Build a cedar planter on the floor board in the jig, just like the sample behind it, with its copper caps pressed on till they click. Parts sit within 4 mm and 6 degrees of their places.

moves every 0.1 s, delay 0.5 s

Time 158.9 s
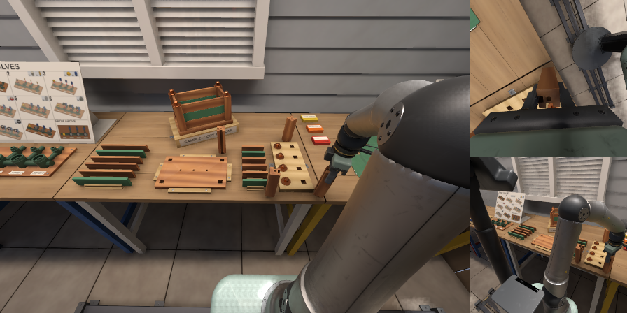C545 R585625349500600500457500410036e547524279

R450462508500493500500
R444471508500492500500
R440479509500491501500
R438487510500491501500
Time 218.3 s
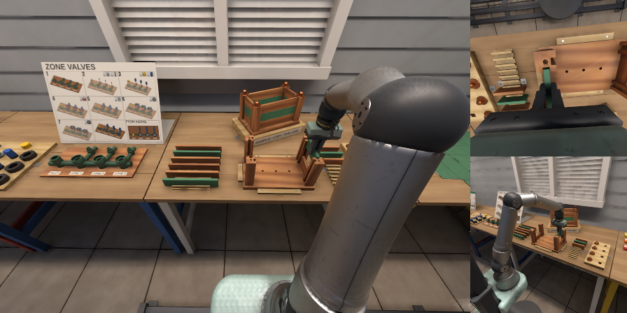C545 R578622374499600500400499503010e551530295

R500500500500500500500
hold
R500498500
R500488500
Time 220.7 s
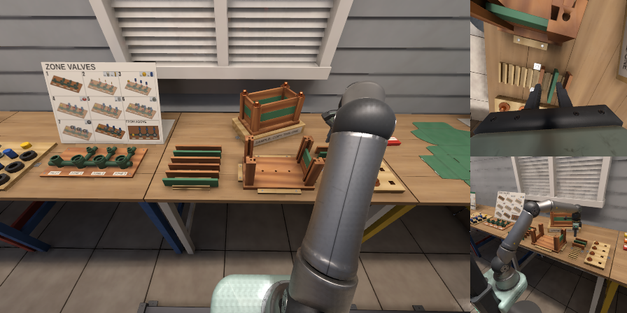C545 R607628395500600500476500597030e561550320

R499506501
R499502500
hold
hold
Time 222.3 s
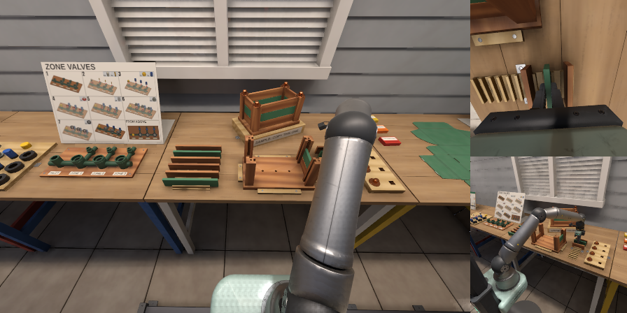C545 R613644399500600500503500600010e565560328

R458456490500480500500
R452465488499478500500
R449473487499477500500
R447481487499476500500
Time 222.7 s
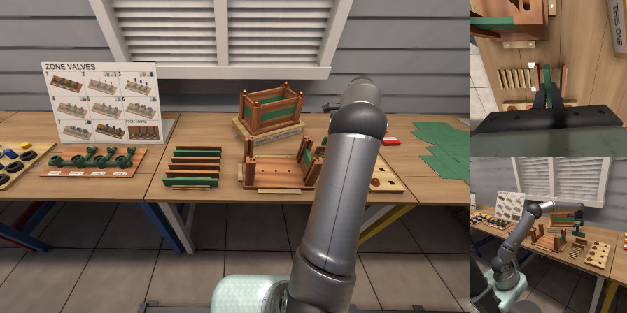C545 R608621398500600500493500600010e561552323

R445485486500475500500
R444490486500474500500
R444493486499474501500
R445495487499475501500
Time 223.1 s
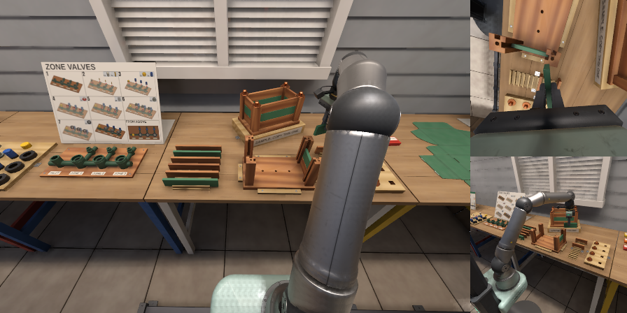C545 R586601393500600500459500591010e550538310

R445495487500475500500
R444495486500474500500
R444496486500474500500
R445499487500475500500
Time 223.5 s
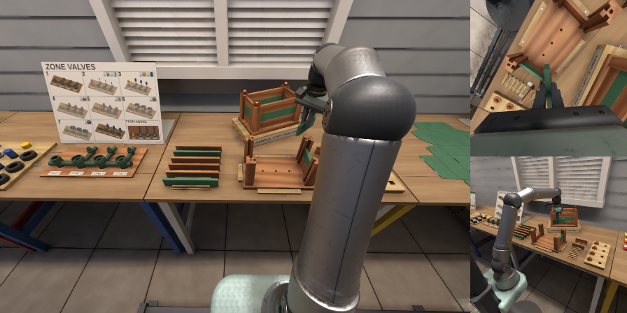C545 R564597388500600501431500572010e543532301

R446504487499476500500
R455516489499479500500
R467527492500484501500
R482528496500492501500
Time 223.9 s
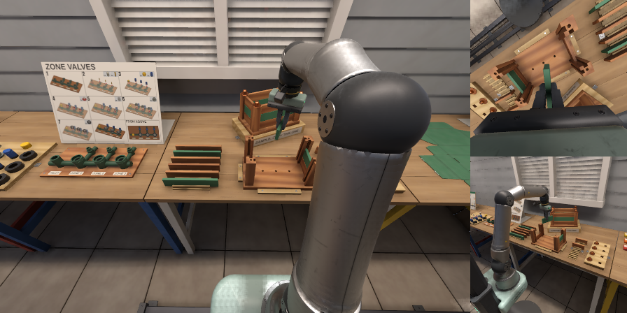C545 R540595382500600500408500540010e537528293

R494523499
R500514500
R500506500
hold
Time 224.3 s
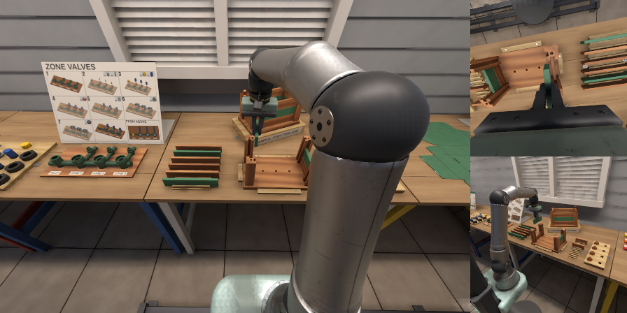C545 R518599377501600500400501507010e533526289

R500500500500499500500
hold
hold
R501501499
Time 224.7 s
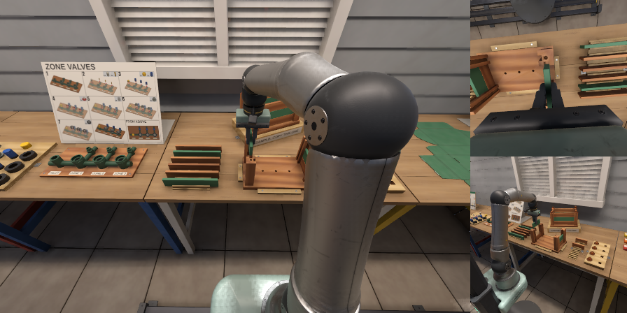C545 R515608376500600500400500503010e532527290

R501503499
R501509499
R500513500
R500509500
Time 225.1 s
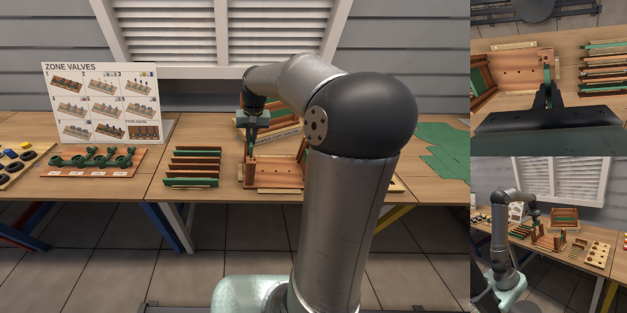C545 R515608376500600500400500502010e532527290

R500503500500499500500
hold
hold
R500511500
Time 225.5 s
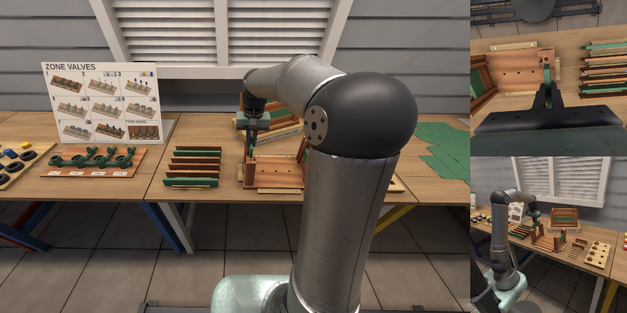C545 R515611376500600500400500502010e532527290

R500525500
R500537500
R500542500
R500535500
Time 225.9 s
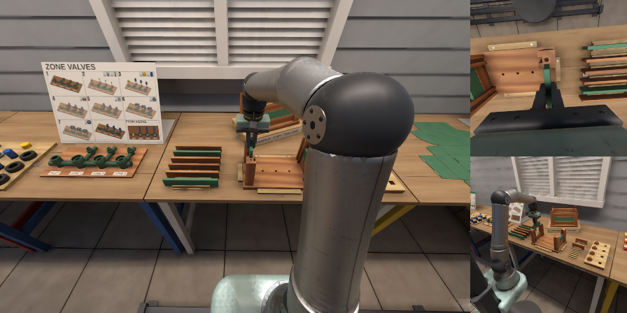C545 R515612376500600500400500501010e532527291

R500524500
R500512499
R500505500500500500520
R500501500
